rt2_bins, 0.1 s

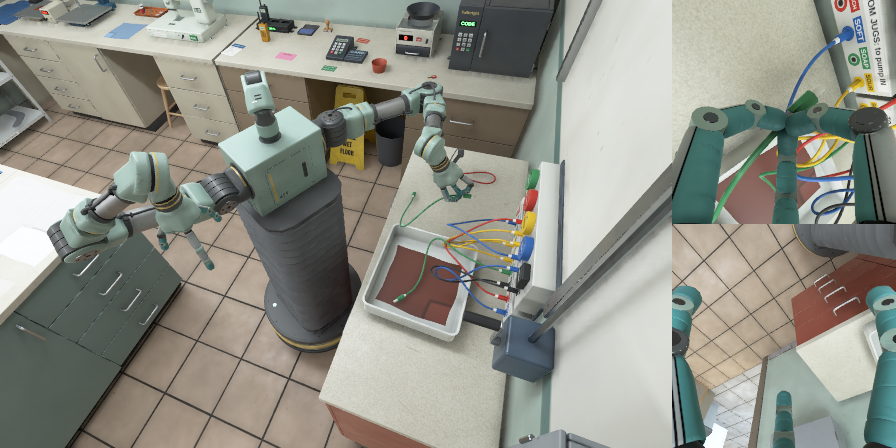R 217 -345 441, 0 0 -100, 57 82 0, 142, tips 0 -82 147, 71 41 147, -71 41 147. L 446 435 198, 43 33 -84, 69 48 54, 2, tips 0 10 130, 9 -1 134, -8 -1 134. Base. Camera 852 -349 1132, -51 33 -79, 63 77 -8

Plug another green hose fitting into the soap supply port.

0 128 128 128 128 128 128 0 128 128 128 128 128 128 128 128 128 145 134 119 128 127 125 255 128 128 128 128 128 128 128 128 128 128 128 128
